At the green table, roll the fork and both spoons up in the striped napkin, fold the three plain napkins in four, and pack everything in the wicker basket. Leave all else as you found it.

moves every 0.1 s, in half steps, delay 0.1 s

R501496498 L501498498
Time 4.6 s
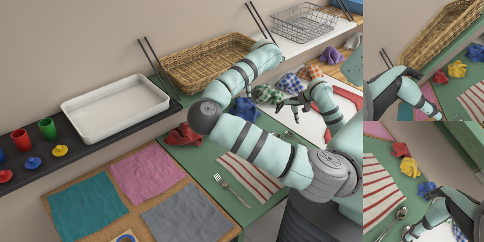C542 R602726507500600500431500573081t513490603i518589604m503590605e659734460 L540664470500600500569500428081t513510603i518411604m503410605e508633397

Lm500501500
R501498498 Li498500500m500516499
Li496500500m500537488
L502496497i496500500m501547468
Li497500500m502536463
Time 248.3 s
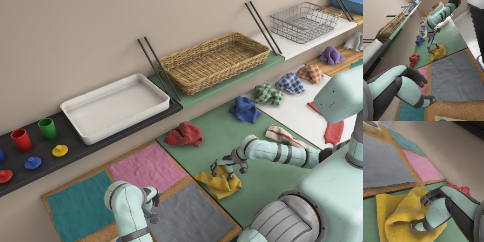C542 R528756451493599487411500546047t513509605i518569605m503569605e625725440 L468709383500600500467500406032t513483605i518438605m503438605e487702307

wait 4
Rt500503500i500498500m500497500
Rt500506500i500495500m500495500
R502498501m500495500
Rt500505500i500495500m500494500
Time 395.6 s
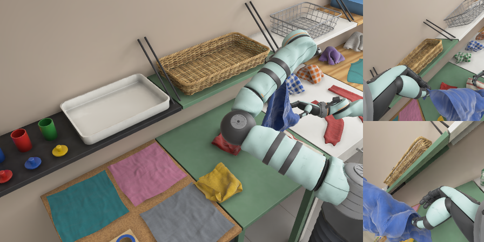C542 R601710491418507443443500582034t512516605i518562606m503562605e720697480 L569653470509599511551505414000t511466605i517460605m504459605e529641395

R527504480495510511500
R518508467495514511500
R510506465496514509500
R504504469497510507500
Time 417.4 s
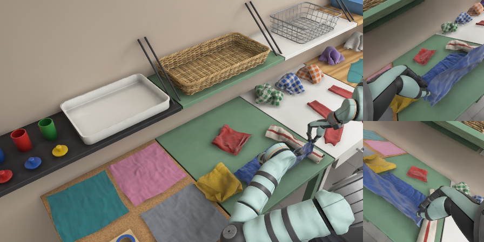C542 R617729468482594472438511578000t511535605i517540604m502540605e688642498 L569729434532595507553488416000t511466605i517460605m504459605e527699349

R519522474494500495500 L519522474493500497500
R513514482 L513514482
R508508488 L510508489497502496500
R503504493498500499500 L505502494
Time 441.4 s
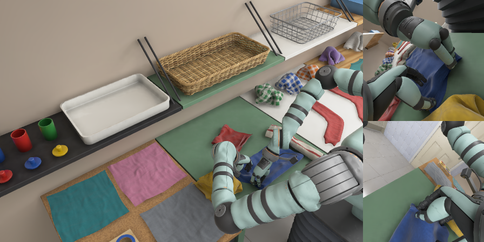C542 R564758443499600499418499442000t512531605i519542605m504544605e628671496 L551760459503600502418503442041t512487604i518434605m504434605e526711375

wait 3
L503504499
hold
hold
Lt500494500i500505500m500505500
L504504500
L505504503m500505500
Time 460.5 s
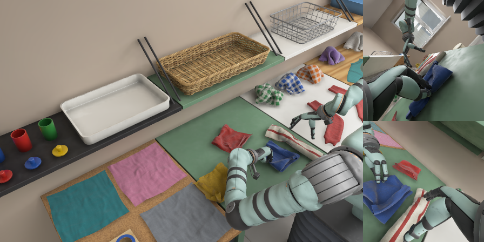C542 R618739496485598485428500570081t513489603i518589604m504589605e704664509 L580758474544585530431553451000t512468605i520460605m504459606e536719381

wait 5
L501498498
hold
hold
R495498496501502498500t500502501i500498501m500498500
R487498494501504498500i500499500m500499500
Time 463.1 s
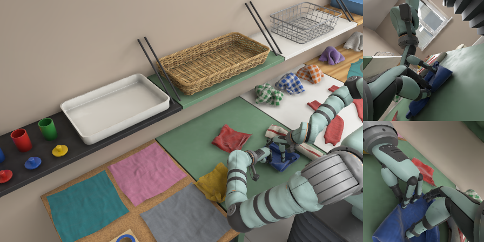C542 R588758481490599493442500582078t513494605i518584605m504585606e664692505 L580758474544584531432554451000t512468605i520460605m504459606e536719381

R501506498
hold
hold
hold
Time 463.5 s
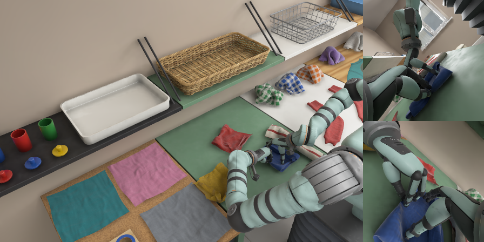C542 R588759481490599494442499582078t513494605i518584605m504585605e664692505 L580758474544584531432554451000t512468605i520460605m504459606e536719381

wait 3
R501500498
hold
hold
R506500501498498499500m500500499
R513500506
R517500510m499500500
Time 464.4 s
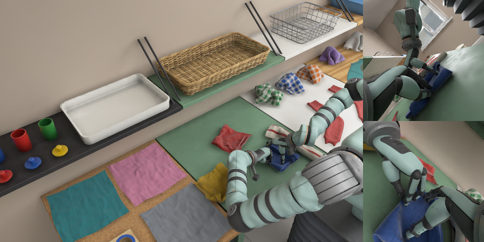C542 R589760482490599493442500581078t513494605i518584605m504585604e666692505 L580758474544584531432554451000t512468605i520460605m504459606e536719381

R521500512498500499500
R521502512 Lt502479492
R521502512
R521502512m498500501
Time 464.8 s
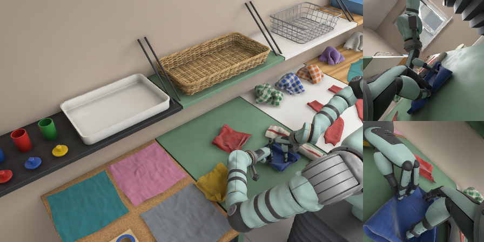C542 R593760484490599493441500581078t513494605i518584605m505585605e670691506 L580758474544584531432554451000t512468605i520460605m504458606e536719381

R520502514 Li496510495m500508496
R520502514m497500501
R522504515 Li497511495
R523504513m496501501
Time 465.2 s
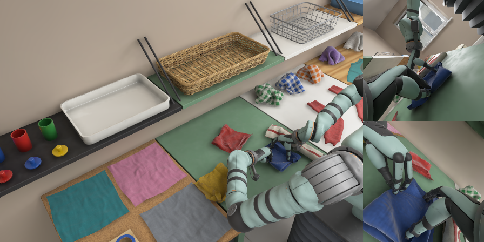C542 R596760486490599493441500581077t513494605i518584605m506583605e673690507 L580758474544584531432554451000t510467605i517458605m502457607e536719381

R522504515m495502501
R524504516m494502500
R524504518m494504500
R523504518m492504500
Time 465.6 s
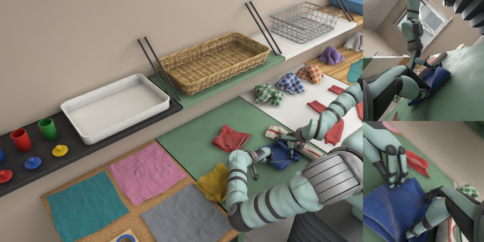C542 R600760489489599493441499581077t513494605i518584605m505583605e679688508 L581758474544584531432554451000t509466604i516458605m501455608e536719381

R522504515
R520504514
hold
Rt498500500
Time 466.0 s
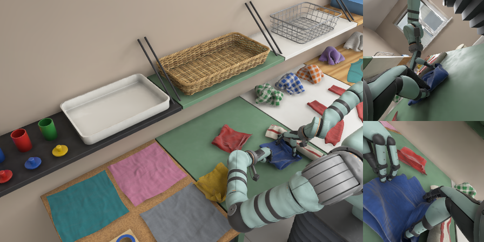C542 R603760492490599493441499581079t514494605i518584605m501586605e681687508 L580758474544584531432554451000t509466604i516458605m502457607e536719381

hold
Rm498499501
hold
R504500500m499499501
R506496501t498500499
R507486503496502498500m500498500
R508476506t500500499m500498500
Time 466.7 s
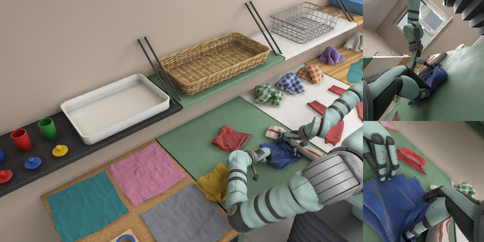C542 R603759492490599493441500581079t512494605i518584605m501586606e682686508 L580759474544584531432554451000t509466604i516458605m502457607e536719381

R510466507498498499500t501499500m502499500
R511458510500492500500m502500500
R508462511500488500500e514456511
R505470509500486500500
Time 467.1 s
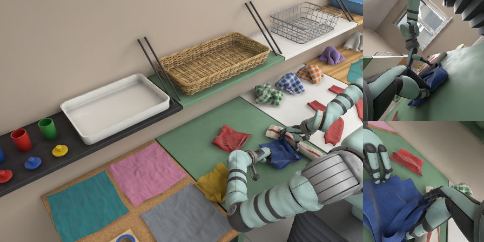C542 R605752494491599492439501579079t512493604i518584605m503585606e686678511 L580758474544584531432554451000t509466604i516458605m502457607e536719381

R502478505501484498500
R498482504501482498500
R496484505500482500500
R496486505500484500500
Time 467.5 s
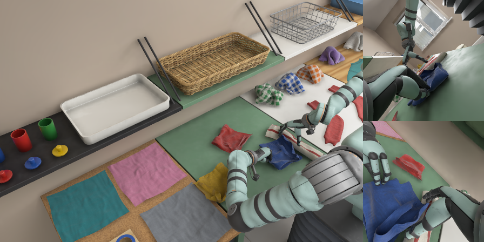C542 R606748495492599491430501572079t513494604i518584605m503585606e687674512 L580758474544584531432554451000t509466604i516458605m502457607e536719381

R495486502500482500500
R495488502500482500500
R494490504500484500500
R494490504500482500500
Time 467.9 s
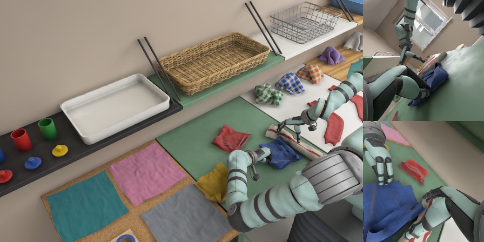C542 R604745497494599490420501560079t513494604i518584605m503585606e688669512 L580758474544584531432554451000t509466604i516458605m502457607e536719381

R494490504503482499500
R491490505503482499500
R490490502500482500500
R489490504500484500500
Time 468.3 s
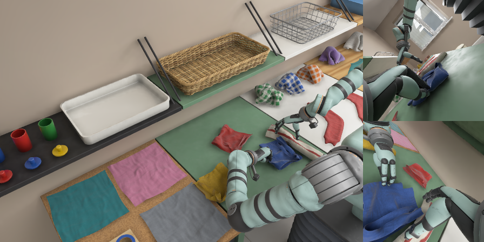C542 R603744498496599490414501550079t513494604i518584605m503585606e687666513 L580758474544584531432554451000t509466604i516458605m502457607e536719381

R489492504500484500500
R488492503500482500500
R486494502500482500500
R486494502500482500500e476478504
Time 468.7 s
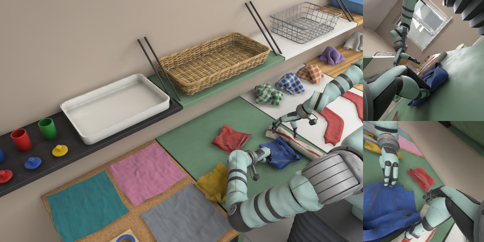C542 R600743499497599490408501538079t513494604i518584605m503585606e685663513 L580758474544584531432554451000t509466604i516458605m502457607e536719381

R485494504500482500500
R483494503503484499500
R484496501503484499500
R485496499500486500500
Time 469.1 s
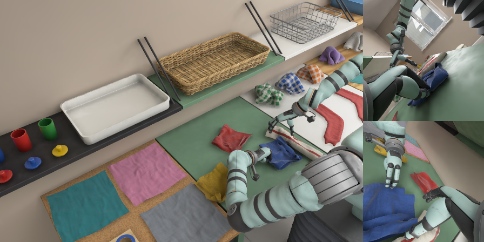C542 R596742500499600490403501524079t513494604i518584605m503585606e679658514 L580758474544584531432554451000t509466604i516458605m502457607e536719381

R489496499500490500500
R494498499
R498498499500498500500
hold
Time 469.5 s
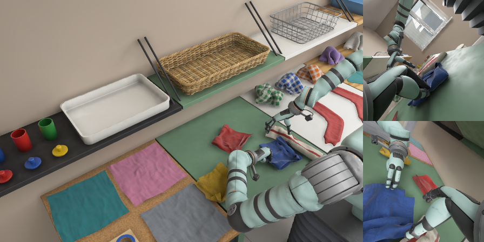C542 R594742500500600490402501518079t513494604i518584605m503585606e676656514 L580758474544584531432554451000t509466604i516458605m502457607e536719381

R501496498
hold
Rt500503500i500497500m500499499
R499498497502498501500t500509500i500491500m500493499
R495498497502496501500t500513500i500487500m500488500
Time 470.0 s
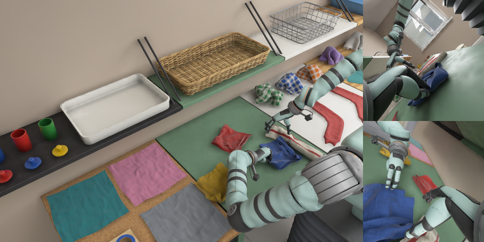C542 R594742500500600490401501517075t513495604i518582605m503584605e676656514 L580758474544584531432554451000t509466604i516458605m502457607e536719381

R491498496500490500500t500512500i500488500m500487500
R489498495502486501500t500512500i500487500m500488500
R485498495502482501500t500513500i500488500m500488500
R482500496502478501500t500502500i500499500m500497500
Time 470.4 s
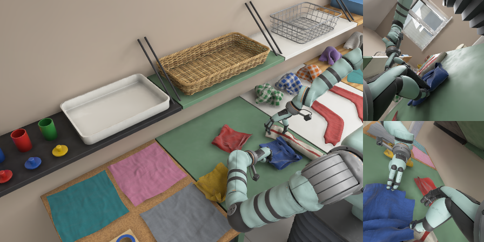C542 R591743500500600491400501509045t513510605i518566605m503569605e673654514 L580758474544584531432554451000t509466604i516458605m502457607e536719381

R482502496504478502500t500507500i500497500m500498500
R483504494504478500500t500502500i500497500m500497500
R485504495503478499500t500504500m500495500
R485504495502480501500t500503500m500495500
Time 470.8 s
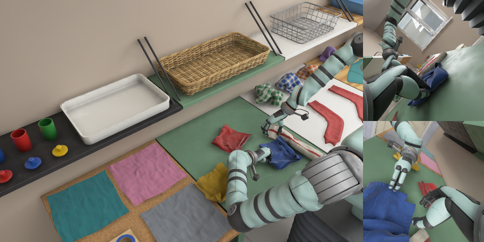C542 R587744499501600493401500489033t513517605i518561605m503563605e657645511 L580758474544584531432554451000t509466604i516458605m502457607e536719381

R487504496504480502500t500506499i500497500m500499500
R489506495504478500500t500501500i500499500m500499500
R489508495503478499500e444490473
R489510495502478501500t500499500i500501500e459504480
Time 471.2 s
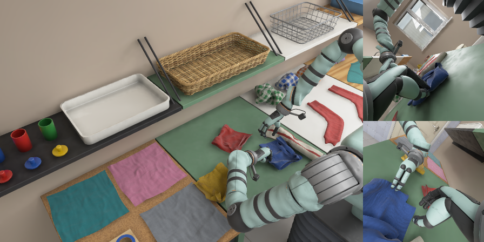C542 R584746499501600496403500475027t513520604i518559605m503561605e646640506 L580758474544584531432554451000t509466604i516458605m502457607e536719381

R491510496502478501500e468514487
R491512496504480502500e476518491
R491514496504480502500e479520492
R493514497503478499500e483524494
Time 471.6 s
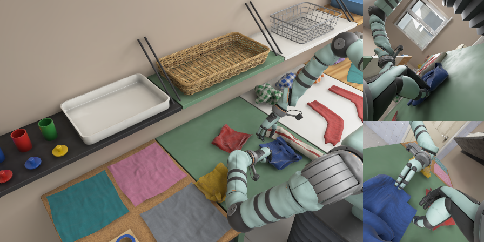C542 R581749499501600498409500458028t513519604i518560605m503560605e638643503 L580758474544584531432554451000t509466604i516458605m502457607e536719381

R495520497503484499500e489532499
R495524497502492501500e495536502
R495532496e498542504
R496534498e501542503
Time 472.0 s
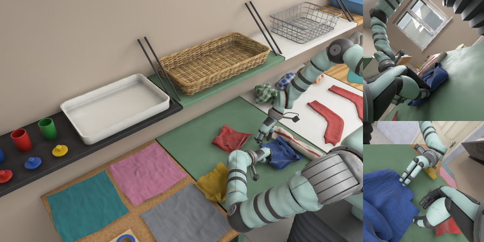C542 R580754498501600499413500450028t513519604i518560605m503560605e637648503 L580758474544584531432554451000t509466604i516458605m502457607e536719381

R498528499e499536502
R501516498
R502506496
hold
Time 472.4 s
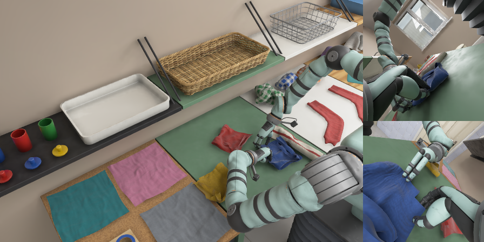C542 R579760498501600499413500450028t513519604i518560605m503560605e637655504 L580758474544584531432554451000t509466604i516458605m502457607e536719381

hold
hold
R501500498
hold
hold
R503502499t501500501
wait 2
Rt501500500
hold
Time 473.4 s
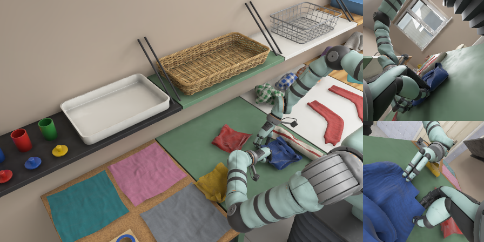C542 R579760498501600499413501450028t512519605i518560605m503560605e637655503 L580758474544584531432554451000t509466604i516458605m502457607e536719381

hold
Rt501505500i500495500m500495500
R503502499t500505500
R504502500i500495500m500495500
R504502502t500506500i500495500m500495500
R504500502i500495500m500495500
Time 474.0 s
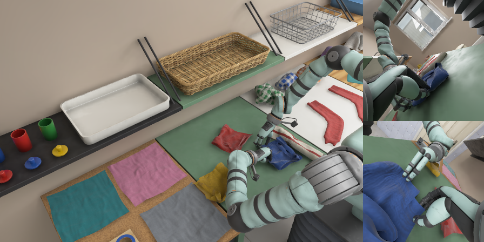C542 R580760498501600499413501450022t512521605i518555605m503555605e637655504 L580758474544584531432554451000t509466604i516458605m502457607e536719381

R504502500t500505500i500495500m500495500
R504502500t500506500i500494500m500495500
Rt500506500i500494500m500495500
R504502500t500506500i500494500m500495500
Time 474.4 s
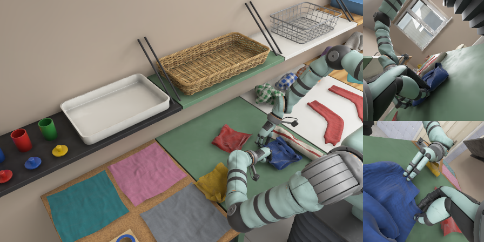C542 R580760499501600499413501450010t513526605i518549606m503549605e638655504 L580758474544584531432554451000t509466604i516458605m502457607e536719381

Rt500507499i500493499m500495500
R504502502t500502499i500492498m500494500
Rm500494499
R504502500i500494498m500494499
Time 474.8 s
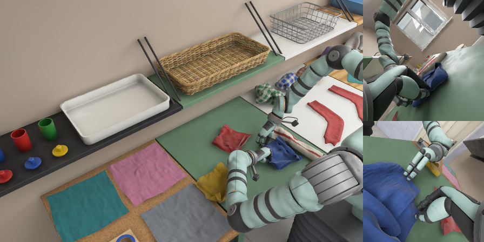C542 R580760499501600499413501450003t512528605i518544606m503544606e638655504 L580758474544584531432554451000t509466604i516458605m502457607e536719381

Rt501507498i499497499m500499499
R504504500t501513497i499495498m501498498
Rt502519494i498491496m501496497
Rt502519494i499490496
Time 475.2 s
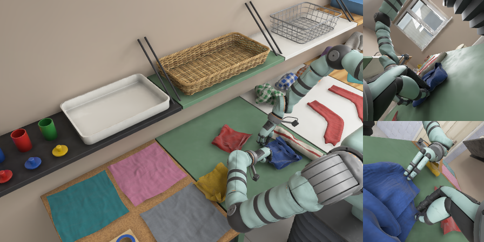C542 R581760499501600499413500450002t512527605i518542605m503542605e638655504 L580758474544584531432554451000t509466604i516458605m502457607e536719381

hold
R503502499
hold
R503502499500498500500
R503502499498498499500
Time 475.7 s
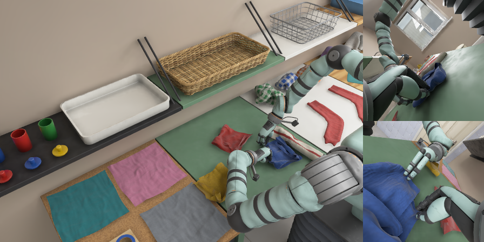C542 R581760499501600499413500450000t511530604i519542605m504542605e638655504 L580758474544584531432554451000t509466604i516458605m502457607e536719381

R503500499496498498500m500495498e498510499
R503500499496498498500e498510499
R501498498495498496500e495508496
R500496496494498495500t504517494
